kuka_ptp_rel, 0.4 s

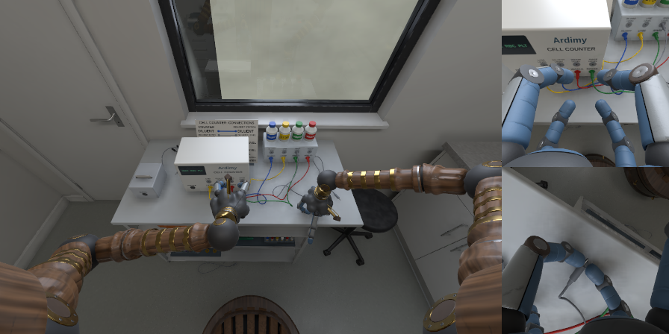R joints 52 79 -130 101 67 -54 -16, 570 -297 833, 0 0 -100, 24 97 0, 9, tips 0 -14 163, 146 0 158, 0 14 163, -146 0 157. L joints 56 46 -124 140 -17 -99 -148, 541 69 1073, 82 0 -58, 40 -71 58, 56, tips 0 38 179, 37 0 179, 0 -38 178, -38 0 179. Torso joints 506. Base. Head 0 50. Camera 113 -1 1746, 64 0 -77, 0 -100 0

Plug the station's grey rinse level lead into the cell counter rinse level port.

R: GRIP(0.0)
R: SET_thumb({thumb_x 0.0, thumb_y 3.7, thumb_z -0.9})
R: SET_middle({middle_x 0.5, middle_y -1.7, middle_z -1.2})
L: GRIP(56.4)
